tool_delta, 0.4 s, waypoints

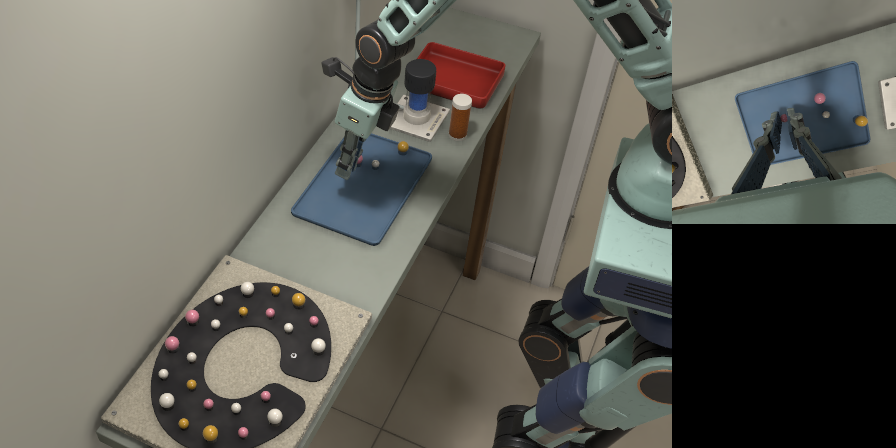R 20 1037 1088, -19 98 9, 45 0 89, 12. Base. Camera 1108, 0 74 67, 100 0 0

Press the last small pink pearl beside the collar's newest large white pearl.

R467358485499500500488 B500500500
